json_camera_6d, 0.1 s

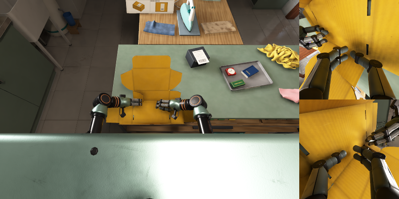R 62 46 804, -75 11 65, -61 -49 -63, 16, tips 0 -15 144, 12 17 147, -12 18 147. L -67 19 811, 69 3 72, -72 4 69, 4, tips 0 11 145, 12 -10 147, -12 -10 147. Base. Head 0 66. Camera 1628, 0 -41 -91
{"right": {"position": [0.062, 0.046, 0.804], "rotation": [-0.249, 0.866, -0.433, -0.606, -0.488, -0.627], "gripper": 0.016, "thumb": [0.000, -0.015, 0.144], "index": [0.012, 0.017, 0.147], "middle": [-0.012, 0.018, 0.147]}, "left": {"position": [-0.067, 0.019, 0.811], "rotation": [0.010, 0.998, -0.054, -0.721, 0.045, 0.692], "gripper": 0.004, "thumb": [0.000, 0.011, 0.145], "index": [0.012, -0.010, 0.147], "middle": [-0.012, -0.010, 0.147]}, "base": [0.000, 0.000, 0.000], "head": [0.002, 1.150]}

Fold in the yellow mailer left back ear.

{"right": {"position": [0.066, 0.055, 0.817], "rotation": [-0.248, 0.861, -0.444, -0.612, -0.494, -0.618], "gripper": 0.057, "thumb": [0.000, -0.057, 0.148], "index": [0.012, 0.018, 0.147], "middle": [-0.012, 0.018, 0.147]}, "left": {"position": [-0.072, 0.022, 0.810], "rotation": [0.010, 0.997, -0.070, -0.720, 0.056, 0.692], "gripper": 0.004, "thumb": [0.000, 0.011, 0.145], "index": [0.012, -0.010, 0.147], "middle": [-0.012, -0.010, 0.147]}, "base": [0.000, 0.000, 0.000], "head": [0.004, 1.150]}
